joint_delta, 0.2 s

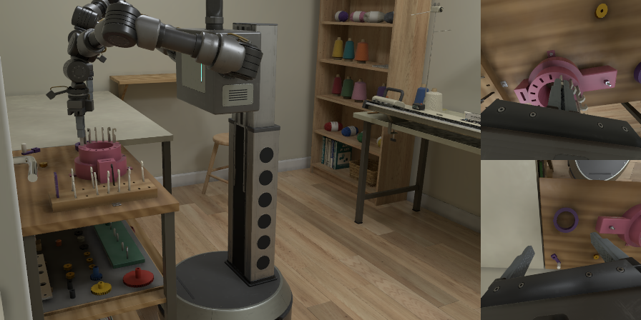R joints 130 44 -126 119 -71 21 146, 458 -329 219, 0 0 -100, -24 97 0, 110. L joints 108 -7 -114 80 -66 22 -26, 528 -24 137, 0 0 -100, -41 -91 0, 3. Torso joints 682. Base. Camera 807 1631 531, -45 -85 -29, -88 47 2

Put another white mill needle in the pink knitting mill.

L499501500501500498501515 B500500500
